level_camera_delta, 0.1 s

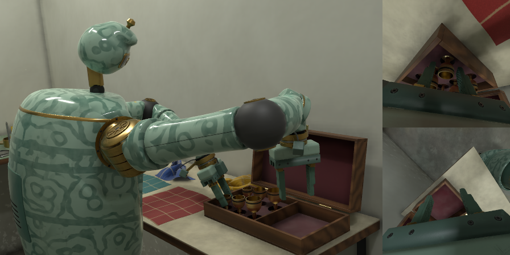R 223 413 1076, 2 100 -1, -99 2 -15, 60. L 66 535 1381, 40 91 -15, 37 0 93, 48. Base. Camera 586, -2 21 98, 100 8 0

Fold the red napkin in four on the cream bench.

R500500500500500500500 L499497501 B500500500
